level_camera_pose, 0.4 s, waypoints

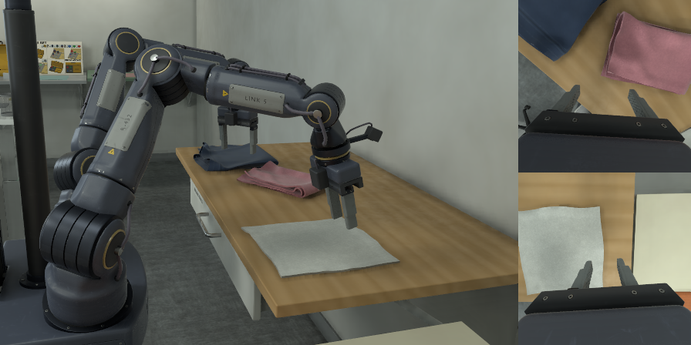R 172 363 954, 24 97 9, 36 0 -93, 45. L -50 373 1534, 4 100 7, 86 0 -51, 90. Base. Camera 1354, 1 28 96, 100 -3 0
R543591488524597509536500407045 L488593633504600507586500449090 B500500500

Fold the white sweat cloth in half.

R544591490521597507523502403045 L492593627503600504589499454084
